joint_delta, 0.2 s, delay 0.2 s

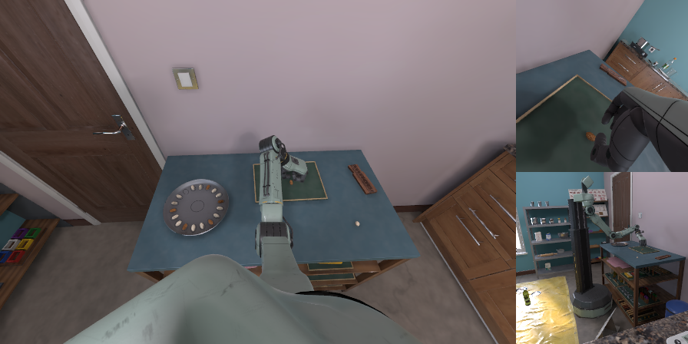R joints -54 35 72 -38 -102 76, 547 438 869, 0 0 -100, 84 -54 0, 10, tips 22 36 128, 23 78 131, 8 52 90, -13 48 80. Torso joints 625. Base. Camera 74 63 1602, 37 53 -76, 82 -58 0

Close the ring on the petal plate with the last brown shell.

R499485452507553542500t500500500i500500500m500500499r500500500 B500500500
